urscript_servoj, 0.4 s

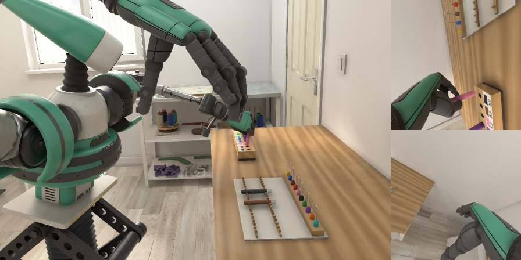R joints 8 121 31 90 114 -79 16, 482 -387 435, 0 0 -100, 100 0 0, 96, tips 15 -12 123, 21 106 124, 4 106 125, -13 107 122, -28 104 102. L joints 91 109 -94 127 28 -50 8, 444 536 117, 20 76 -62, -95 31 7, 2, tips 15 -35 124, 16 -60 125, 7 -45 63, -10 -42 56, -22 -42 51. Torso joints 201. Base. Camera 600 -780 522, -26 92 -28, 97 26 -5
servoj([0.1438, 2.1099, 0.5454, 1.5691, 1.9905, -1.3782, 0.2719]) # right
rq_move(0) # right
set_thumb([0.015, -0.012, 0.123]) # right
set_index([0.021, 0.106, 0.124]) # right
set_middle([0.004, 0.106, 0.125]) # right
set_ring([-0.013, 0.107, 0.122]) # right
set_little([-0.028, 0.104, 0.102]) # right
servoj([1.5947, 1.8942, -1.6336, 2.2235, 0.4947, -0.8679, 0.1418]) # left
rq_move(249) # left
set_thumb([0.015, -0.035, 0.124]) # left
set_index([0.016, -0.060, 0.125]) # left
set_middle([0.007, -0.045, 0.063]) # left
set_ring([-0.010, -0.042, 0.056]) # left
set_little([-0.022, -0.042, 0.051]) # left
set_torso([0.201])
set_base([0.000, 0.000, 0.0000])

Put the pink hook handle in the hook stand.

servoj([0.1463, 2.1111, 0.5472, 1.5662, 1.9918, -1.3814, 0.2704]) # right
servoj([1.6174, 1.9603, -1.7508, 2.1207, 0.1858, -0.7721, 0.3173]) # left
rq_move(255) # left
set_thumb([0.015, -0.043, 0.121]) # left
set_index([0.016, -0.052, 0.123]) # left
set_middle([0.007, -0.045, 0.062]) # left
set_ring([-0.010, -0.043, 0.056]) # left
set_little([-0.021, -0.041, 0.052]) # left
set_torso([0.200])
